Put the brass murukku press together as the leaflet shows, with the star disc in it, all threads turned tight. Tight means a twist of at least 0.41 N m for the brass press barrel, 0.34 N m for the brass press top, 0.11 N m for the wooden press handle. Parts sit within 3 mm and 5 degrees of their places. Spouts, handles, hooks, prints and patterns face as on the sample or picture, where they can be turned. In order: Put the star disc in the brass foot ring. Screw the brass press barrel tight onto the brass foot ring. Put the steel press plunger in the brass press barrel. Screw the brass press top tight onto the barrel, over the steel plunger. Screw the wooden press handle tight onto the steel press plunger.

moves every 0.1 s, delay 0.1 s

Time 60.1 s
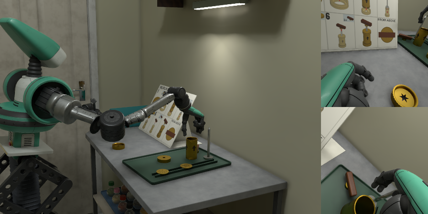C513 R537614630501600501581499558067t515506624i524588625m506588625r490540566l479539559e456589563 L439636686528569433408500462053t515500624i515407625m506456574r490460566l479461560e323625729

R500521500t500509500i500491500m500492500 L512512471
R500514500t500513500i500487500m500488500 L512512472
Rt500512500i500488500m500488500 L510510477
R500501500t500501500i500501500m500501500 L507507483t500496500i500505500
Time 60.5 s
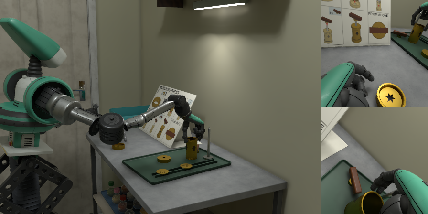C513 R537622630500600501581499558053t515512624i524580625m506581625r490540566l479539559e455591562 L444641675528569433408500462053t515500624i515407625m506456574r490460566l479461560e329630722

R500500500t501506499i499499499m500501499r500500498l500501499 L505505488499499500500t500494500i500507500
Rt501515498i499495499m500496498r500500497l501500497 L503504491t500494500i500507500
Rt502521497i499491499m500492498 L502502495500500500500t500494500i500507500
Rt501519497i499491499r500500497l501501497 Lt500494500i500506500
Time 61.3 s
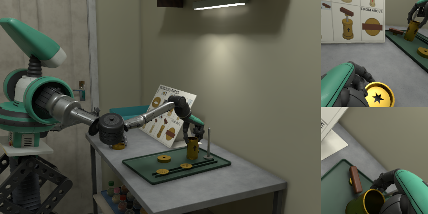C513 R537622630500600501581499558045t515517624i524577626m506578625r490540561l479540555e454591562 L447643668528569433408499461041t515492624i515416625m506456574r490460566l479461560e332633718

R499497501500499500500t502527493i498485497m500487496r500501497l500500498 Lt501475497i502523497m500500497
R500492501500498500500t502528493r500501497l500501498e502490498 Lt501475497i502524496m500500497r500500497l501499497
R496485502500497499500t502529493m500486496e502481492 Lm500500497r500500497
R489478504500495499500r500501498l500501499e501476489 Lm500500497l500500498
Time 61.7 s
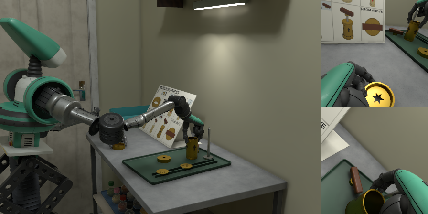C513 R537622631500600500581500559045t515517624i524577625m506578625r490541558l479540552e455590562 L447643668528569433408499461039t515491624i515417626m506456571r490460563l479461557e332633718

R476481509500492500500r500501499l500501499e498480486 Lm500500497r500500497l500500498
R462488516501490500500e494488483
R451497520500490501500 Lm500500497r500499497l500499498
R448499522500490501500
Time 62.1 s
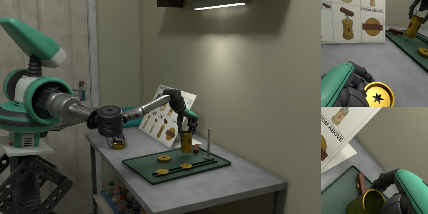C513 R528615634501600501574499567045t515517624i524577625m507577625r490542556l478542551e454582556 L447643668528568433408499461039t515491624i515418625m506456567r490460559l479460554e332633718

R449498522500489500500 Lm500500497r500499498l500499498
R449498522500489500500t503529492r500501499
R449498521500489501500
R449499521500489501500 Lm500499499r500499499l500499499
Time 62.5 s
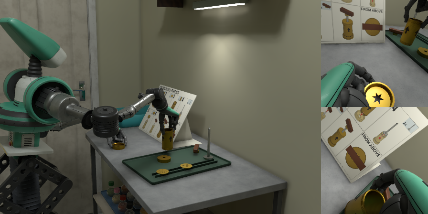C513 R506615644501600501562499578045t515517624i524577625m507577625r490542556l478542551e451581550 L447643669528569433408499461039t515491625i515418625m506456564r490459557l478459552e332633718

R449498522500489501500
R449498522500489500500
R449498522500489500500 Lr499498499
R449499522500490501500
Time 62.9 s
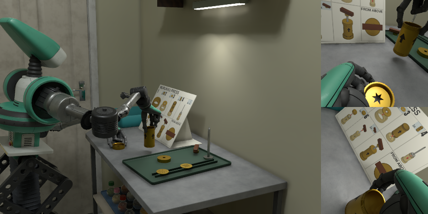C513 R484616653501600500549499587045t515517624i524577625m507578625r490543556l478542551e450582550 L447643669528569433408499461039t515491625i515418625m506455563r490458556l478458551e332633718

R449499522500490501500
R449499522501489500500
R452498520501490500500
R458498518500491501500
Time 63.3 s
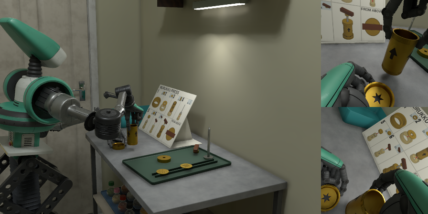C513 R462616662501600501535499594045t515517624i524577625m507578625r490543556l478542551e453585555 L447643669528569433408499461039t515491625i515418625m506455563r490457556l478458551e332633718

R468498514500493501500
R479499509500495500500
R489499504
R495498501
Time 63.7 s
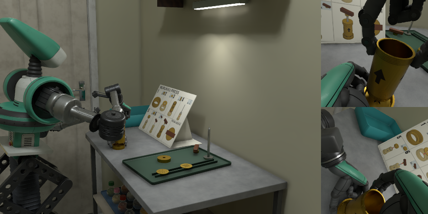C513 R448616668501600501525499597045t515517624i524577625m507577625r490543556l478542551e455588562 L447643669528569433408499461039t515491625i515418625m506455563r490457556l478458551e332633718

hold
hold
hold
R500502499
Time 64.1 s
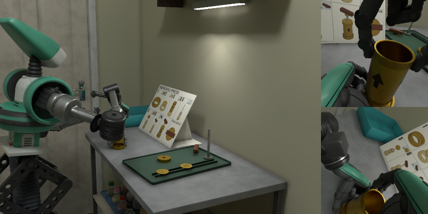C513 R446616668501600501524499597045t515517624i524577625m507577625r490543556l478542551e456588563 L447643669528569433408499461039t515491625i515418625m506455563r490457556l478458551e332633718

R499506497
R499507497
R500506498
R500506500
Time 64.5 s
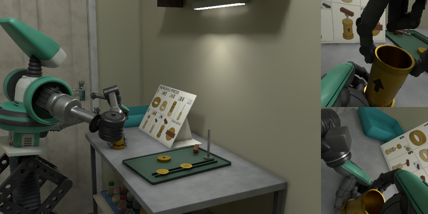C513 R446618667501600501524499597045t515517624i524577625m507577625r490543556l478542551e455589561 L447643669528569433408499461039t515491625i515418625m506455563r490457556l478458551e332633718

R499505500
R499502500
hold
hold
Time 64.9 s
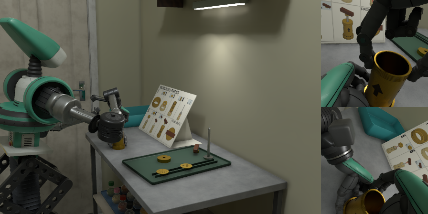C513 R446620667500600501525499597045t515517624i524577625m507577625r490543556l478542551e454589561 L447643669528569433408499461039t515491625i515418625m506455563r490457556l478458551e332633718

R500499501500511500500t503525494i498486497m499488496
R500500501500524500500t503523495i498487498m499489497
R499500500500538500500t503522496i498488498m499490498
R499500500500548500500t502521496i499489498m500491498
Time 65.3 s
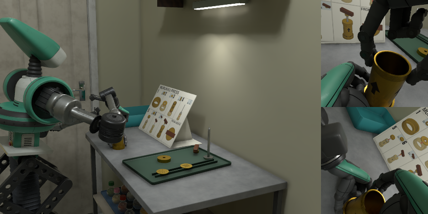C513 R446620667500600501546499589045t515517624i524577625m506577625r490543556l478542551e455590563 L447643668528569433408499462039t515491624i515418625m506455563r490457556l478458551e332633718

R499500501500553500500t502520496e511506550
R499500501499553500500t502519497m500491498e514490554
R499500500499547500500i499490499e512479550
R499500500499540500500t503518497e511464542
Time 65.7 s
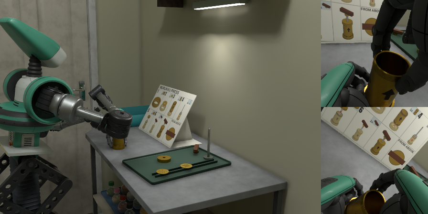C513 R446620667500600501594500533046t514516624i524577625m506578625r490543556l478542551e459592581 L447643668528569433408499462039t515491624i515418625m506455563r490457556l478458551e332633718

R499501500499538500500e509446538
R499501500499544500500m500491498e503434541
R500500500499551501500e495439543
R500500500499554501500e490456540
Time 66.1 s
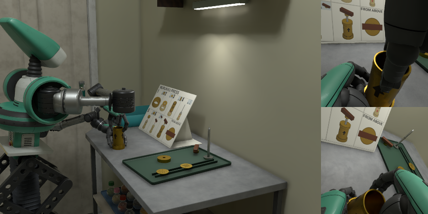C513 R446621667500600501596500473046t515517624i524577626m506578625r490543556l478542551e463571598 L447643668528569433408499462039t515491624i515418625m506455563r490457556l478458551e332633718

R500500500499554501500e488466533
R500500500499554501500e488473526
R500500500500555501500
R500500500500554501500
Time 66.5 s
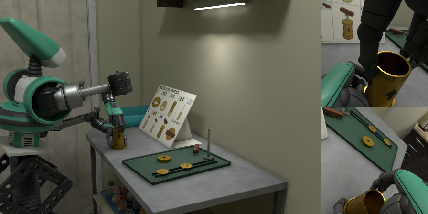C513 R447621667500600500548500412046t515517624i524577626m506578625r490543556l478542551e458556612 L447643669528569433408499462039t515491624i515418625m506455563r490457556l478458551e332633718

R500500499500554501500 Lt503475496
R500500499500554500500
R500501499500553500500e505507488
R499500500501553500500
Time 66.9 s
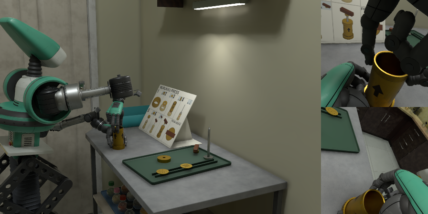C513 R447621667500600500470500405046t516517624i524577626m506578625r490543556l478542551e459560613 L447643669528569433408499462039t515491624i515418625m506455563r490457556l478458551e332633718

R500500500501554500500
R500501499501554500500
R500501499500553500500e506500463
R500500500500553501500
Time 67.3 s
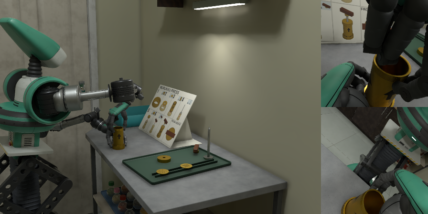C513 R447621667500600501411501454046t516516624i524577626m506577625r490543556l478542551e462562603 L447643669528569433408500462039t515490624i515418625m506455563r490457556l478458551e332633718

R500500500501554500500
R500500499501554500500t500517497i498490498m500492498
R500501499501553500500
R500501500500554500500
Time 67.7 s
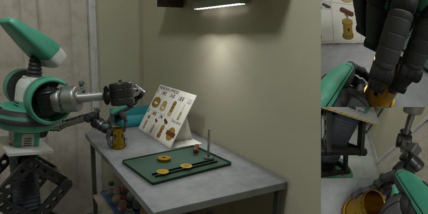C513 R447621667500600500405500531046t516516624i524577626m506577625r490543556l478542551e462562584 L447643668528569433408500462039t515490624i515417625m506455563r490457556l478458551e332633718

R500500500500553500500e489490457
R500500500501550500500
R500500500501547500500
R500500501501534500500
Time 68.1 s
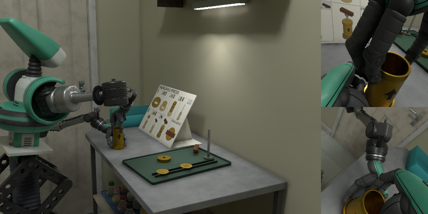C513 R446621667500600500452500588046t515516624i524577625m506577625r490543556l478542551e458558566 L447643668528568433408500462039t515490624i515417625m506455563r490457556l478458551e332633718

hold
R500500500500504500500
hold
R500500500500500500500
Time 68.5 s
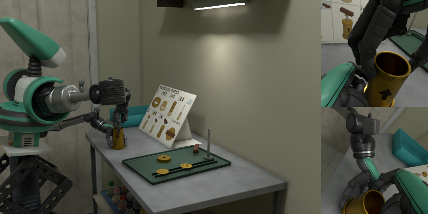C513 R446621667500600501473499596046t515516624i524577625m506577625r490543556l478542551e456556562 L447643668528569433408500462039t515491624i515418625m506455563r490457556l478458551e332633718

hold
Rm500493498
R501501500500499500500t500508499i499496499m500496499
R501500500t500499500i500501500m500500501
R500500501500498500500m500501500
R499500503500497500500t500498500i500501500m500502500
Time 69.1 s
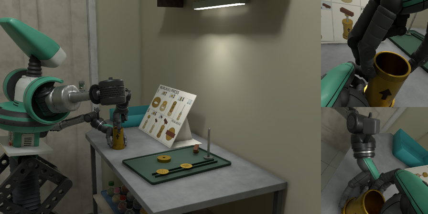C513 R446621667500600501472500596047t515516624i524578625m506578625r490543556l478542551e456556562 L447643669528569433408500462039t515490624i515417625m506455563r490457556l478458551e332633718

R499500503500486500500t500498500i500502500m500502499e506507508
R499500501499468500500t500498500i500504500m500504500 Le501499503
R500500500499455500500t499495500i500506500m500506500r500499502l500499501
R500499501500448501500t499495500i500505500r500498506l501498505
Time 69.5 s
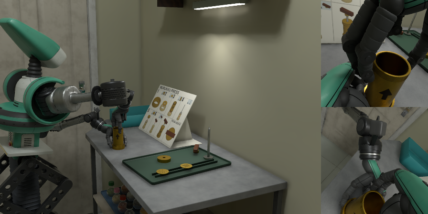C513 R446621667501600500450501587054t516511624i524580625m506580625r490543556l478542551e458559566 L446644668528569433408500461039t516491624i515418625m506455563r490457556l478458551e333633718

R498500500500445501500t499497500r500499505l500499504
R498500499500445501500r500499503l500499503
R499500499500445500500r500498503l501498503
R500500499500444500500t500501500r500498504l501498503
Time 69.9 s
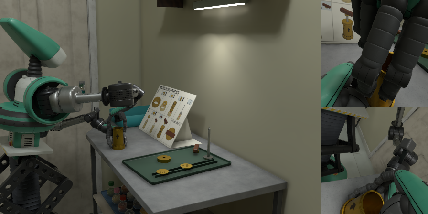C513 R446621667500600501404500527063t515507624i524585625m506585625r490541561l478540555e462562583 L447643668528569433408500461039t516491624i515418625m506455563r490457556l478458551e332633719

R500499499499444500500e497495548
R500499499499445499500l500500502
R501499500500445499500r500501501e492491539
R501500500500444499500r500501501l500501501e489480534
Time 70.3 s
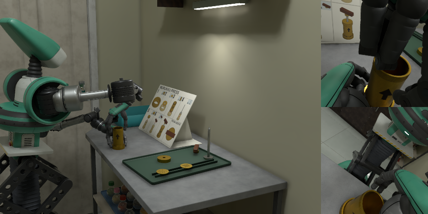C513 R446621667499600501415500448062t515508624i524585625m506585625r490539565l479538558e462562602 L447644668528569433408500461039t516491624i515418625m506455563r490457556l478458551e333633719

R501500500500444498500r500501501l500501501e484463531
R501500499499445498500e482461523
R502498499499445499500e483464515
R502499499499445499500
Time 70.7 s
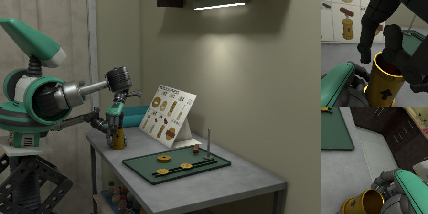C513 R446621667500600501480501402062t515508624i524585625m506585625r490540566l478539559e456550614 L447643669528568433408500461039t516491624i515418625m506455563r490457556l478458551e333633719

R502499500500445500500e494482497
R501500500500445500500
R500500500500445500500
R500500501500445500500
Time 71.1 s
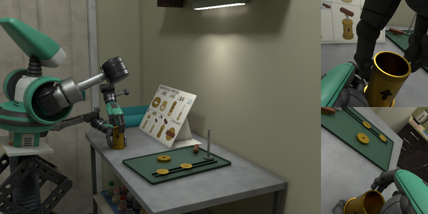C513 R447621667499600500557501418062t515508624i524585625m506585625r490540566l478539560e453541613 L447643668528569433408500461039t516491624i515418625m506455563r490457556l478458551e332632718

R500499501500445500500
R500499501500445499500
R500499501500445499500
R500500501500445500500
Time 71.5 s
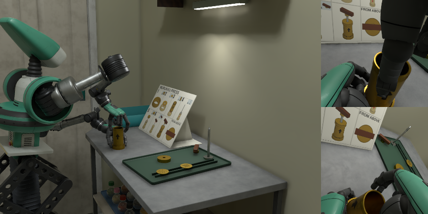C513 R447621667500600500599500486062t515508624i524585625m506585625r490540566l478539560e455538601 L447643669528568433408500461039t516491624i515418625m506455563r490457556l478458551e332632718

R500500500500446500500
R500500500501447500500
R499500500501449501500e500527443
R500500500500452501500
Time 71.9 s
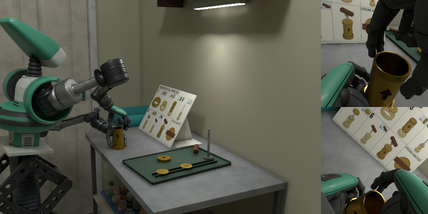C513 R446621668500600499579500562062t515508624i524585625m506585625r490540566l478539560e456542578 L447643668528569433408500461039t516491624i515418625m506455563r490457556l478458551e332632719

R501500500500455500500t500501500i500498500m500499500
R501499501501461500500t500505500i500495500m500495500e496512480
R501500500501469501500i500495500e499515487
R501500500501480501500i500495500m500495500 Lt501476497
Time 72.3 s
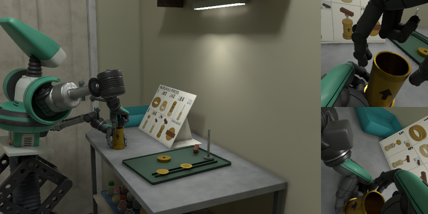C513 R446621668501600500524500597059t515509624i524583625m506584625r490540566l478539560e455549564 L447644668528569433408500461039t516491624i515418625m506455563r490457556l478458551e332633719

R501500500500489501500t500499500i500495500m500495500
Ri500495500m500495500
R501500501500499500500i500495500m500495500
Ri500495500m500495500
